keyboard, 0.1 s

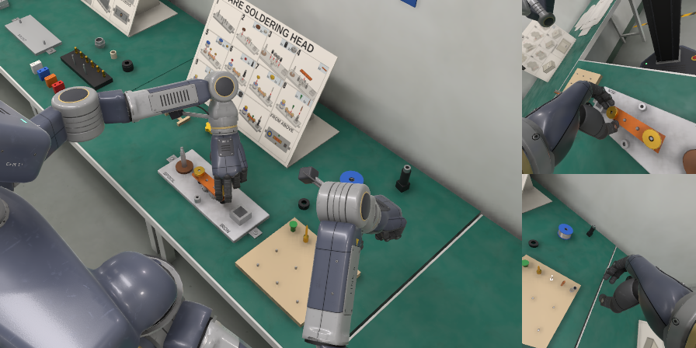R 195 905 652, -1 100 0, 74 0 67, 30, tips 15 24 124, 24 69 125, 6 69 125, -10 40 66, -22 39 59. L -92 1039 888, -1 100 0, -14 0 99, 31, tips 15 -24 124, 24 -70 125, 6 -70 126, -10 -41 63, -22 -40 58. Base. Camera 1097, 0 74 67, 100 0 0

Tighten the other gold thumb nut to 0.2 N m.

L> q11 x1 ring 0 0 1
